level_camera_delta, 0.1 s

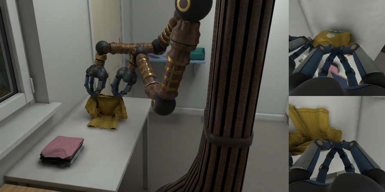R -313 565 1422, -26 96 -8, -53 -7 84, 7, tips 0 -16 178, 10 -1 176, 0 11 177, -12 0 177. L -165 563 1395, -48 88 -3, 74 42 53, 5, tips 0 13 176, 8 1 173, 1 -12 175, -12 -1 175. Base. Camera 1521, 0 38 92, 100 1 0

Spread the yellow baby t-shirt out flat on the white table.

R501501505500500501493t500504498i495501498m500494496r506499497 L501501505500500501495t500492495i492499495m499512492r514501492 B500500500
